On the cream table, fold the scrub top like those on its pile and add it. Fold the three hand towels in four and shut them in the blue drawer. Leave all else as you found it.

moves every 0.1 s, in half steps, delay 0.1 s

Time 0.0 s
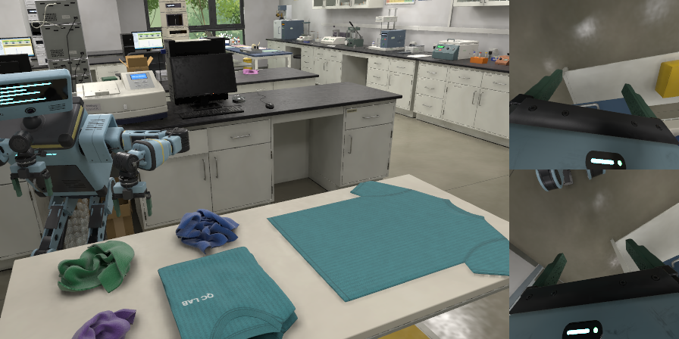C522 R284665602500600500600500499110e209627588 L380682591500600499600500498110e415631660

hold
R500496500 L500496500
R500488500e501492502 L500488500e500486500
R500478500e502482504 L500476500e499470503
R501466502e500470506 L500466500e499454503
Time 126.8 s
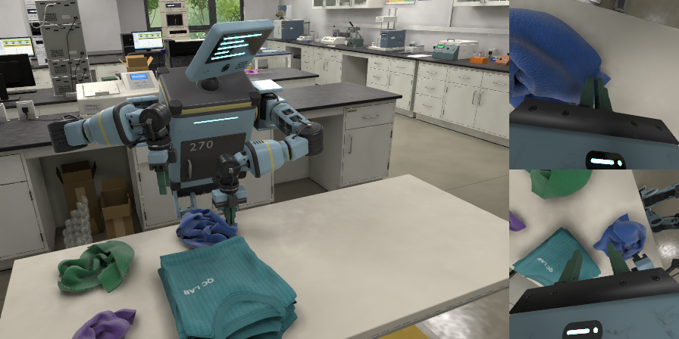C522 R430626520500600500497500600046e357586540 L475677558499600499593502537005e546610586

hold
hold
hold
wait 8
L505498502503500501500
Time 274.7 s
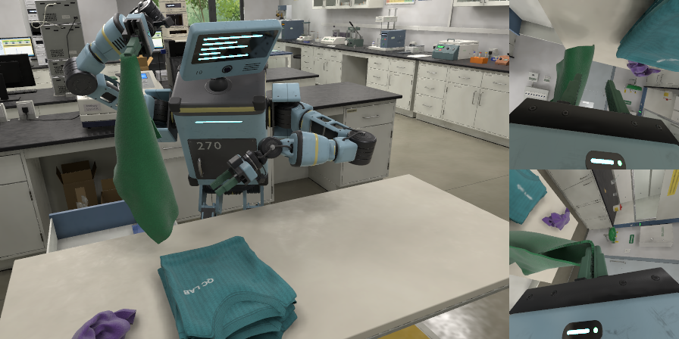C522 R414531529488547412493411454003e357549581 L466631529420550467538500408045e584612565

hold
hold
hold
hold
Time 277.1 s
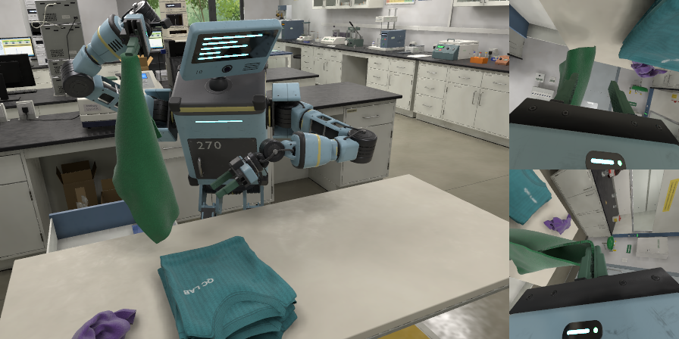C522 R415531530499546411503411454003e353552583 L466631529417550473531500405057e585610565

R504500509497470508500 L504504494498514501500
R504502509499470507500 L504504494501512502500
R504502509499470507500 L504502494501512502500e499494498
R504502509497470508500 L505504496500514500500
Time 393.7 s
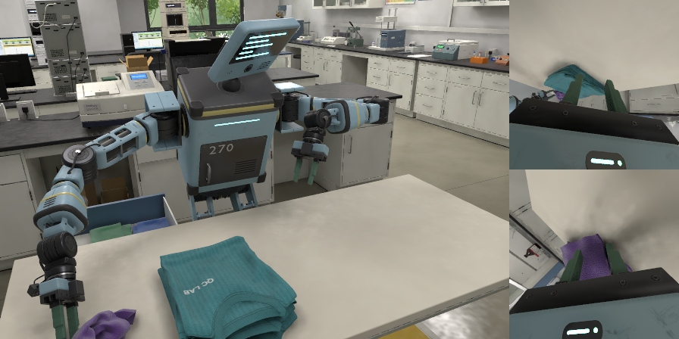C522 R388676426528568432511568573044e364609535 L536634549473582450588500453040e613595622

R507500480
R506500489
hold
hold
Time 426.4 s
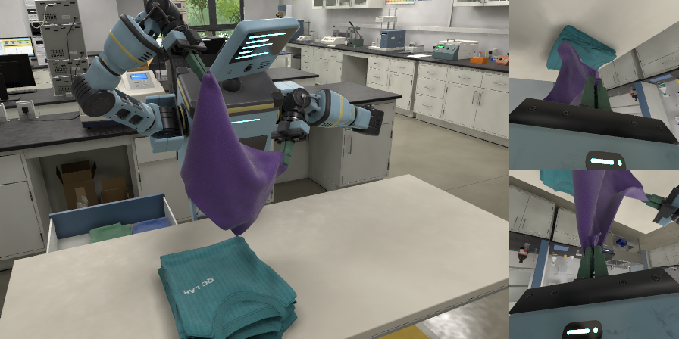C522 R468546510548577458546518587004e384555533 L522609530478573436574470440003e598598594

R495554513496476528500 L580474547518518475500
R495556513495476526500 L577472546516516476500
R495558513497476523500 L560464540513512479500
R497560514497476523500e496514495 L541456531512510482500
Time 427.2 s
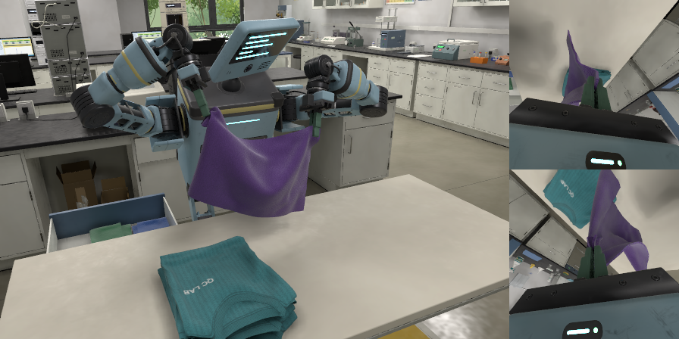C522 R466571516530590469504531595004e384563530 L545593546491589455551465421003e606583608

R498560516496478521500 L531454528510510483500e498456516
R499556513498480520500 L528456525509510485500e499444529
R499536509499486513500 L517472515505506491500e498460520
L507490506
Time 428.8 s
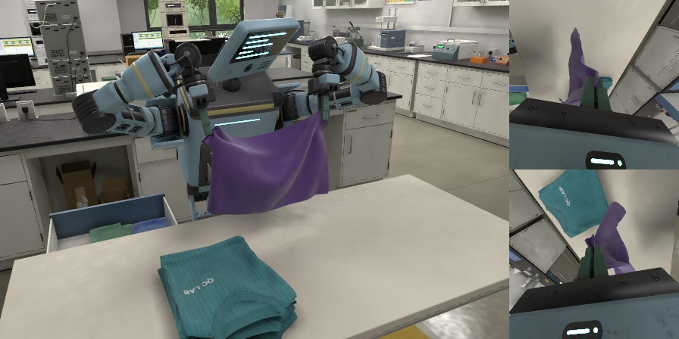C522 R466584519521594471484532593004e385567528 L552583552498593463541467415003e606572613

hold
hold
hold
hold
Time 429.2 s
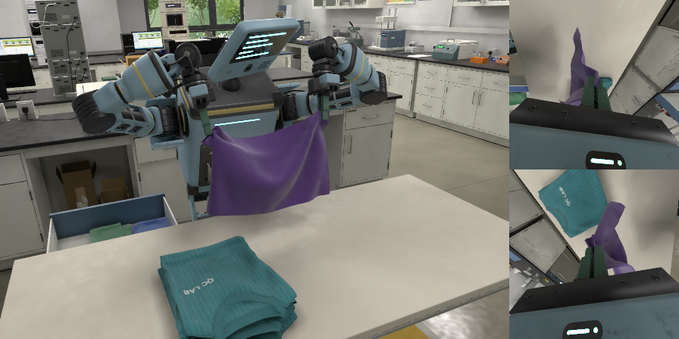C522 R466584519521594471484532593004e385567528 L552583552498593463541467415003e606572613

hold
hold
hold
B499502500
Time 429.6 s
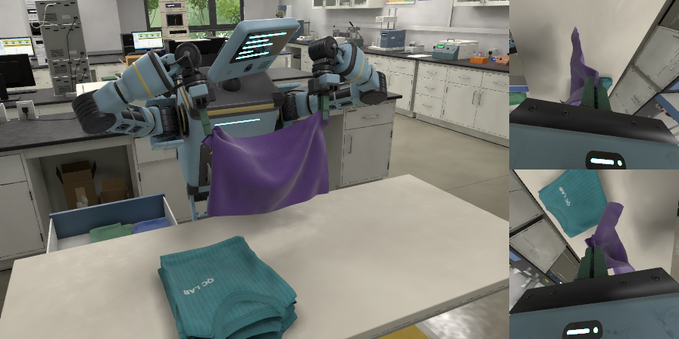C522 R466584519521594471484532593004e385567528 L552583552498593463541467415003e606572613

B498506500
B498511500
B497516501
B496520501
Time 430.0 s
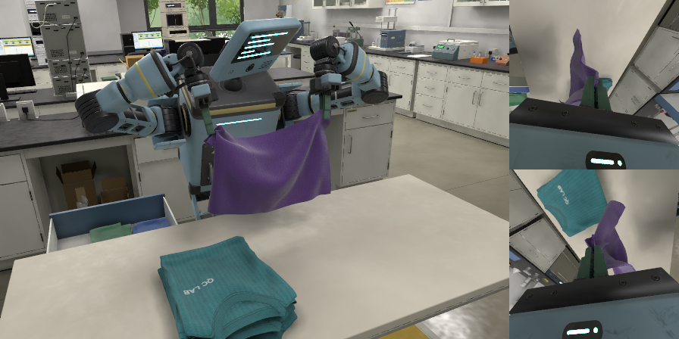C522 R468584521521594471484532593004e387567529 L554583554498593463541467415003e608572614

B495524501
B494527501
B494530501
B494532502
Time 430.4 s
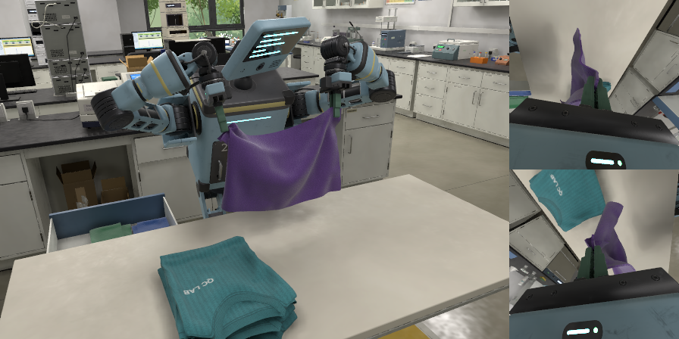C522 R478584527521594472484532593004e396567534 L564583560498593463541467415003e616572620

B493534502
B492536502
B492538501
L501500502 B492538501
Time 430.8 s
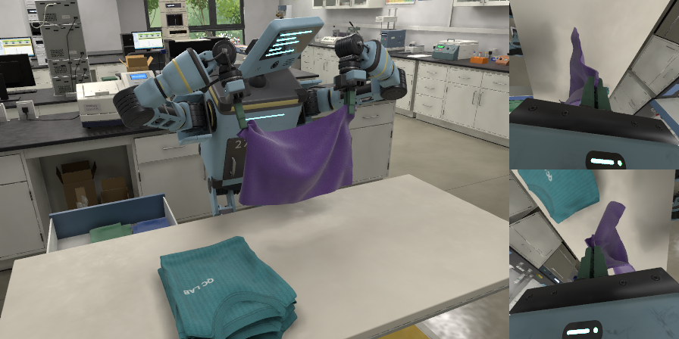C522 R492584535521594472483532593004e409567542 L577583569498593463542467415003e629572629

B492537501
B493536502
B493535502
B493534502
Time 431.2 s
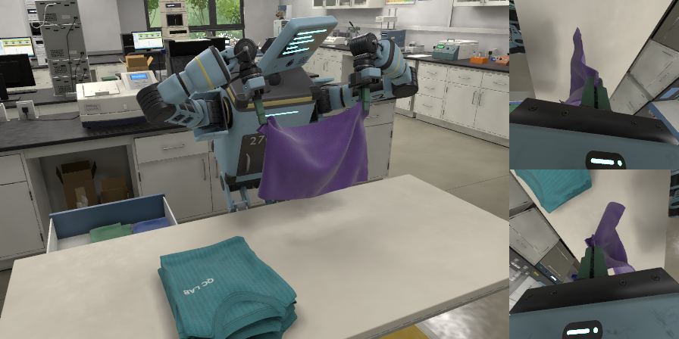C522 R506584545521594472483532593004e424567551 L592583579498593462542467416003e643572639

B493532501
B494529501
B495525501
B496521501
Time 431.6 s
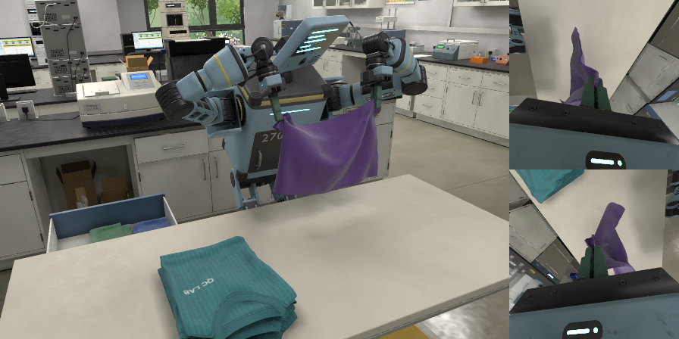C522 R519584552521594472482532593004e436567558 L604583587498593462542467416003e655572647

B496518501
B497514501
B498509500
hold
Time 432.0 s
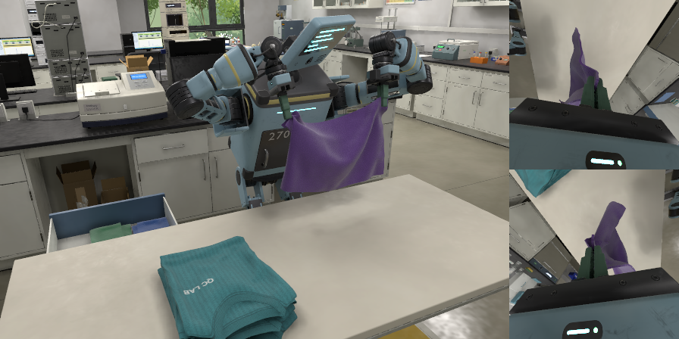C522 R525584557521594472482532593004e443567563 L610583591498593462543467416003e662572652

hold
hold
R487500495 L513500505
R479500491 L524500512
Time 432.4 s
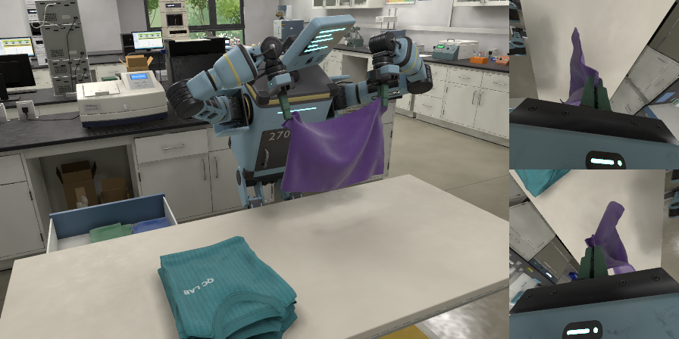C522 R524584556521594472482532593004e444567563 L610583591498593463542467416003e663572653

R482500494 L519500509
hold
hold
hold
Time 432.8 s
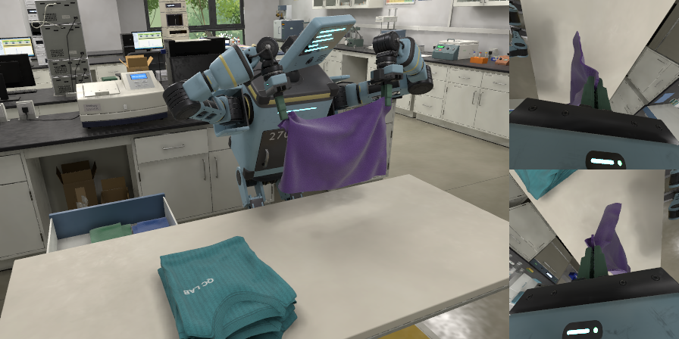C522 R521584555521594472482532593004e441568564 L613583593498593463542467416003e664573655

hold
hold
R503498501
hold
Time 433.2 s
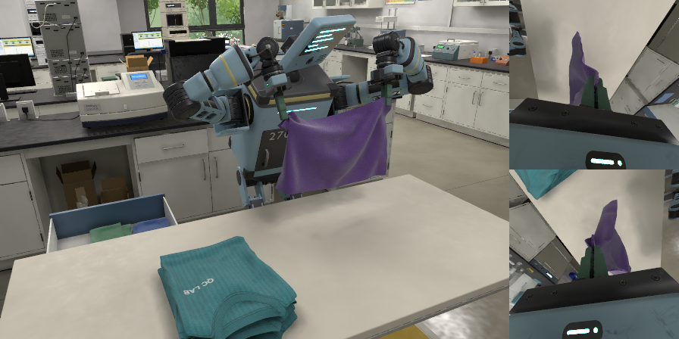C522 R522584555521594472482532593004e441568564 L613583593498593463542467416003e664573655

hold
hold
hold
hold
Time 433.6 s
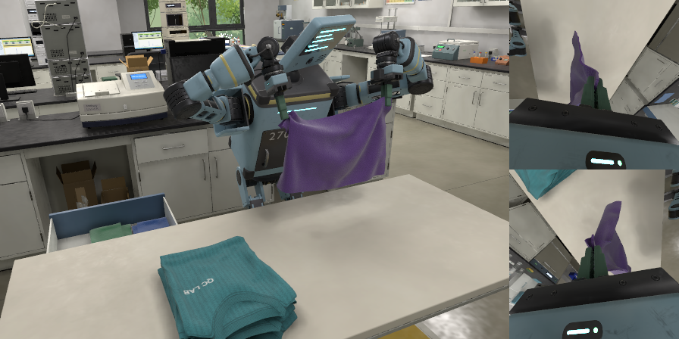C522 R522584555521594472482532593004e441568564 L613583592498593462542467416003e664573655

hold
hold
hold
hold
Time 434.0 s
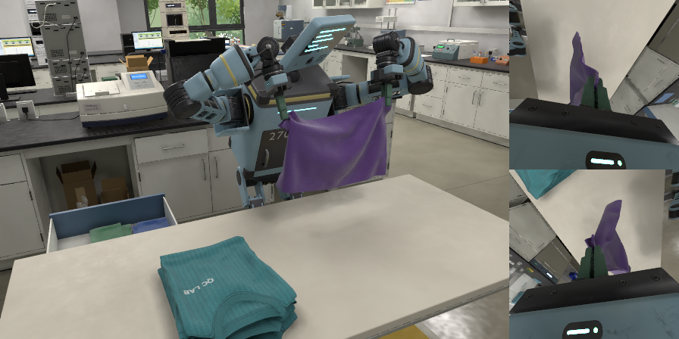C522 R522584555521594472482532593004e441568564 L613583592498593462542467416003e664573655

hold
hold
hold
hold
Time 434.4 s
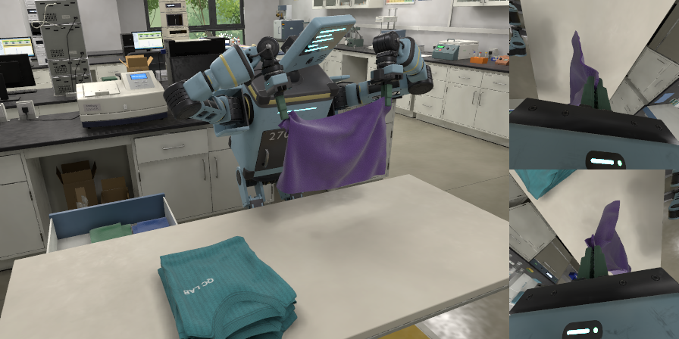C522 R522584555521594472482532593004e441568564 L613583592498593462542467416003e664573655

hold
hold
R490500496 L510500504
R482500492 L518500508
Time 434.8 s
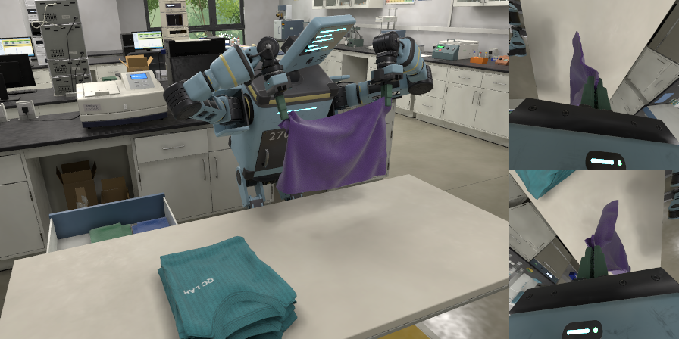C522 R522584555521594472482532593004e441568564 L614583593498593462542467416003e664573655

R487500495
hold
L500500500
hold
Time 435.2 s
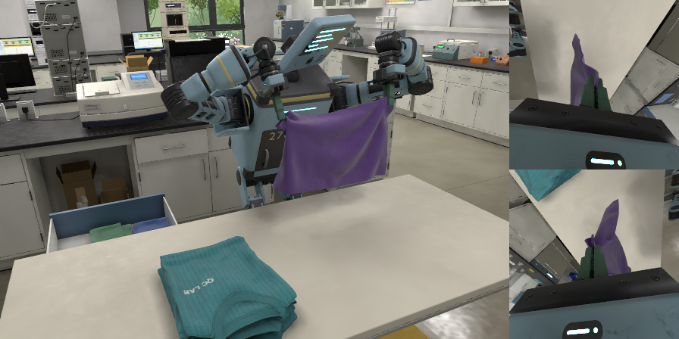C522 R519584554521594472482532593004e439569564 L616583593498593462542467416003e665574657

hold
hold
R500502496 L502500495
R511510469498498501500 L515508468499500498500
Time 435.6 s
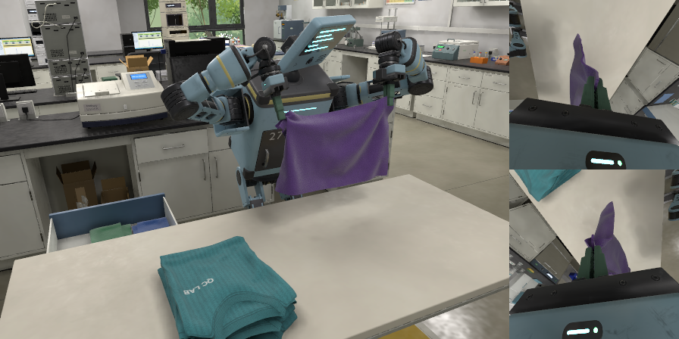C522 R519584554521594472482532593004e439569564 L616583593498593462542467416003e665574657

R521520441497496503500 L528518441500502496500
R526524427495496504500 L532524426501502493500
R527524424494496502500e521510489 L531524424499500492500
R526522427494496502500 L530522427499500492500e486504467
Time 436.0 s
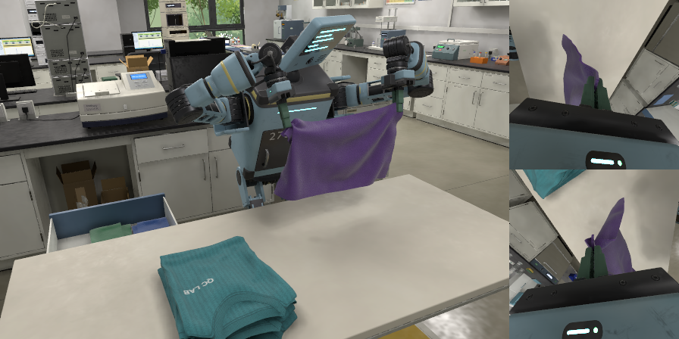C522 R524588542520593471479533592004e443571562 L621587581501593463541466415003e664576652

R525520429494496502500 L533520428499502492500e485500469
R527522428494496502500 L535520427497502493500
R528526426494496502500 L534524425498500494500
R530522425491498499500 L531524424496500495500
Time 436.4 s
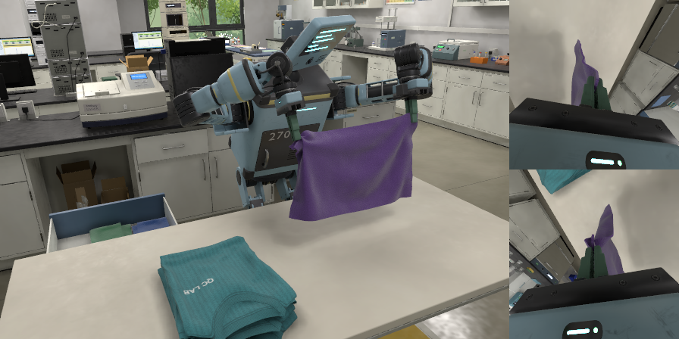C522 R529594526519593469476535590004e449573559 L628592565506593463539464415003e660577645

R531524422490500498500 L531526422491500495500
R532524422490500496500 L531526422490500496500
R535526423490500496500e536512492 L533526423490500496500e481506471
R535526423490500496500e536510492 L534526421490500496500
